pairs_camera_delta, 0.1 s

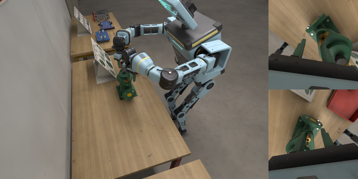R -103 -203 1259, 4 72 70, 55 -60 58, 45. L -22 -80 1126, 5 72 69, -78 -40 48, 44. Base. Camera 1703, -5 -72 -69

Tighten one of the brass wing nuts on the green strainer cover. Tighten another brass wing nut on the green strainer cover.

R: position x=+15 y=-9 z=+8 rotation rx=+0.2 ry=+0.1 rz=+0.1 grip=-1 | L: position x=+10 y=+11 z=-11 rotation rx=-0.1 ry=+0.2 rz=-0.2 grip=-1 | base forward=+0 left=+0 turn_left=+0.0
